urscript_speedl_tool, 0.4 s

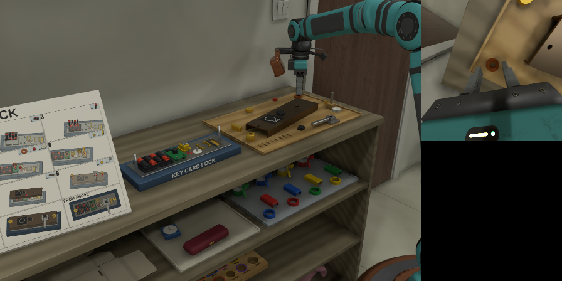R 318 550 1566, 0 100 0, -16 0 -99, 43. Base. Camera 592, -2 43 90, 100 4 0

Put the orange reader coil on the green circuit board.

speedl(in_tool([-0.001, 0.003, 0.001, 0.00, 0.00, 0.00]), a=5)
rq_move(154)
set_base([0.000, 0.000, 0.000])
